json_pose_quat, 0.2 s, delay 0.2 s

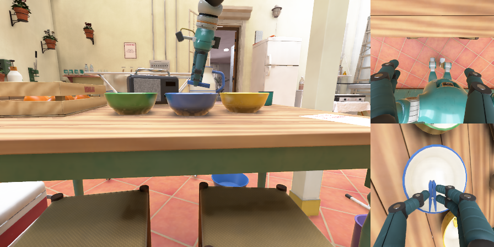R 759 -55 115, 32 14 -94, 94 -12 31, 10, tips 0 -14 145, 12 14 146, -12 14 146. L 421 126 348, 0 0 -100, 0 -100 0, 126, tips 0 75 145, 12 -74 147, -12 -74 147. Camera 177 -3 82, 98 -3 -18, -3 -100 0
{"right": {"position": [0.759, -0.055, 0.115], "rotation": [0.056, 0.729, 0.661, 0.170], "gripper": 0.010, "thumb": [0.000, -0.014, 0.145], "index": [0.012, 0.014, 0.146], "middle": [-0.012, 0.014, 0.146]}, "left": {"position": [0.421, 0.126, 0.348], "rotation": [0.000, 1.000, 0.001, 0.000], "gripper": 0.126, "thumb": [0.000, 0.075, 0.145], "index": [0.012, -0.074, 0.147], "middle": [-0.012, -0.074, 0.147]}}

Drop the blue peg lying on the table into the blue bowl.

{"right": {"position": [0.762, -0.053, 0.106], "rotation": [0.059, 0.728, 0.660, 0.179], "gripper": 0.000, "thumb": [0.000, -0.002, 0.141], "index": [0.012, 0.006, 0.143], "middle": [-0.012, 0.006, 0.143]}}
